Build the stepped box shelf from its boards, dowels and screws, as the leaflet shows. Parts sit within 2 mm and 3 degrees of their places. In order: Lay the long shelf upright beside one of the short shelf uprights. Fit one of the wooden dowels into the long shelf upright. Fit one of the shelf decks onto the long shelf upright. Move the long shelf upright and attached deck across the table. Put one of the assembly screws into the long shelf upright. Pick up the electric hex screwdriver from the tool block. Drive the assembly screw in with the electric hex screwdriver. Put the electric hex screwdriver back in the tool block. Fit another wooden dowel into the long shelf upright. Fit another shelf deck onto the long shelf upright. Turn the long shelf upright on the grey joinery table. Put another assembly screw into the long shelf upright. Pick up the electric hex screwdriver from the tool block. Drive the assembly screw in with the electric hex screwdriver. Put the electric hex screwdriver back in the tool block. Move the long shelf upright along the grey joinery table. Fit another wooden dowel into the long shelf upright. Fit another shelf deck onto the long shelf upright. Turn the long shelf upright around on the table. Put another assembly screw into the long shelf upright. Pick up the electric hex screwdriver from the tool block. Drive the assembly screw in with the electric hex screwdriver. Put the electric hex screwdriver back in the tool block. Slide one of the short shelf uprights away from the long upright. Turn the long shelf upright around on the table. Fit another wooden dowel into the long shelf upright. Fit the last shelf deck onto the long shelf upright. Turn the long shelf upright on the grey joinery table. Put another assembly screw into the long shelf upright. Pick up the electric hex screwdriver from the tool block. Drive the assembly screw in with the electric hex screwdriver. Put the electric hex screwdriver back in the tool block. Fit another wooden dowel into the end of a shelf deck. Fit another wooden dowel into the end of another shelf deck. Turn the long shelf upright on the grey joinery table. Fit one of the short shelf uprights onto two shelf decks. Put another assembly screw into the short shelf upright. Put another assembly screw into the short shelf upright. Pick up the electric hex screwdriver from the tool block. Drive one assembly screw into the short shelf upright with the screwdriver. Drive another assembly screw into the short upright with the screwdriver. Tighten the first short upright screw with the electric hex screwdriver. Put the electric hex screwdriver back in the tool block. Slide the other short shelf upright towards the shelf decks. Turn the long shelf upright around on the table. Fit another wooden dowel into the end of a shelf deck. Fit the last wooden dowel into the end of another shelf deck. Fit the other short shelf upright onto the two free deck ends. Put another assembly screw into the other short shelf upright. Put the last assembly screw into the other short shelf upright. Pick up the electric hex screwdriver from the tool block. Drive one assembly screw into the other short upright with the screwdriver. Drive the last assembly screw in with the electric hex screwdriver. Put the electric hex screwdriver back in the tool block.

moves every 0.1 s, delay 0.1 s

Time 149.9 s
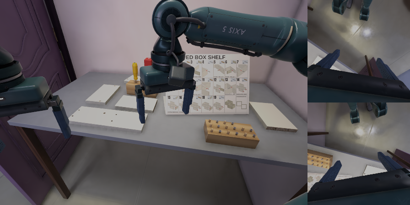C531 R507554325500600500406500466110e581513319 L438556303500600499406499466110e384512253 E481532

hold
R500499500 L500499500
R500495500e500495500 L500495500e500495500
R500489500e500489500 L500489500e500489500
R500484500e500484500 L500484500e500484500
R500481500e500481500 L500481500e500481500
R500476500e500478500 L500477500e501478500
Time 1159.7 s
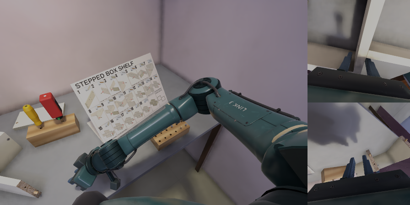C541 R432625298427569498485481403023e537561329 L346625289500600498599500484040e369539225 E478542

L500515500
hold
hold
hold
L500500500
L500500500500500500460
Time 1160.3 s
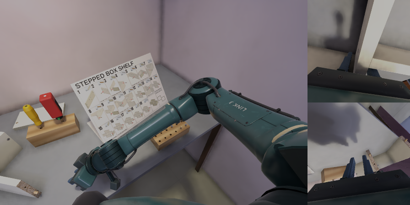C541 R432625298427569498485481403023e537561329 L346631289500600499599500484040e370542227 E478542

hold
hold
hold
hold
hold
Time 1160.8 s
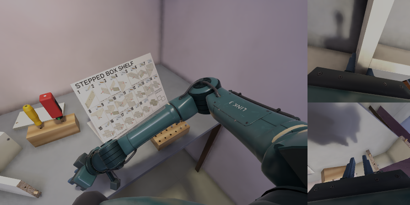C541 R432625298427569498485481403023e537561329 L346631289500600499599500484018e370542227 E478542

hold
hold
L500497500
L500495500
L500492500
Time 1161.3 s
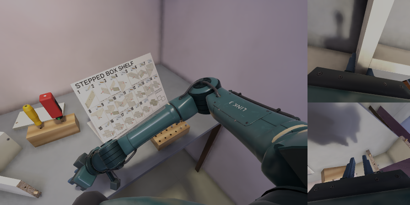C541 R432625298427569498485481403023e537561329 L346631289500600499599500484018e370542227 E478542

L500489500
L500484501
L501479503
L501474503501501501500
L501468501
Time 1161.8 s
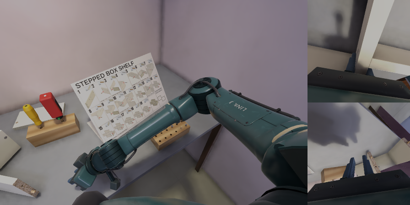C541 R433625298427569498485481403023e537561329 L346627289500600498599500484018e370541226 E478542

L500475501
hold
hold
hold
L501493500
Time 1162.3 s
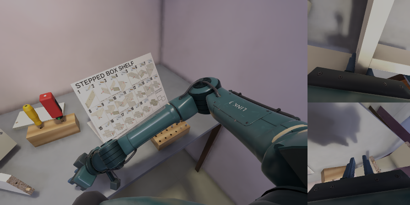C541 R433625298427569498485481403023e538561329 L346621289500600498599500483018e370538224 E478542

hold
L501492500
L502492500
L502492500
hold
